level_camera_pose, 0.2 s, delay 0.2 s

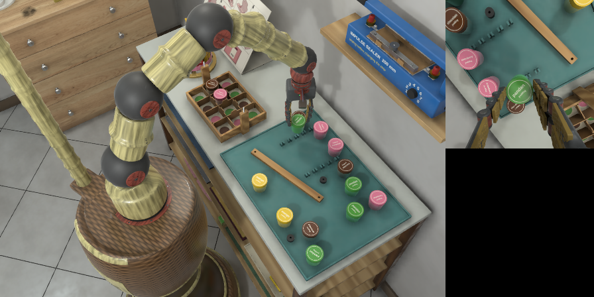R 168 1230 977, 1 100 0, -100 1 -1, 52. Base. Camera 2199, -7 82 57, 100 8 0
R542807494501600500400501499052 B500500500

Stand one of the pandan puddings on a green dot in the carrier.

R525802513500600500400500499048
